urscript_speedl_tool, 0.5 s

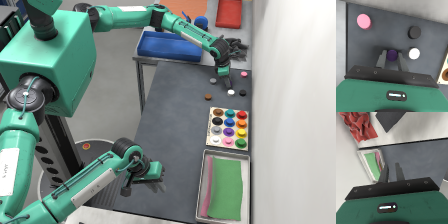R -34 940 494, 42 91 -7, -89 42 16, 20. L 297 1072 1142, 33 94 -7, -18 0 -98, 31. Base. Camera 1092, 0 75 66, 100 0 0

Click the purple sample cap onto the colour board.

speedl(in_tool([0.000, 0.000, 0.000, 0.00, 0.00, 0.00]), a=5) # right
rq_move(209) # right
speedl(in_tool([0.013, 0.014, -0.034, 0.00, 0.00, 0.00]), a=5) # left
rq_move(196) # left
set_base([0.000, 0.000, 0.000])
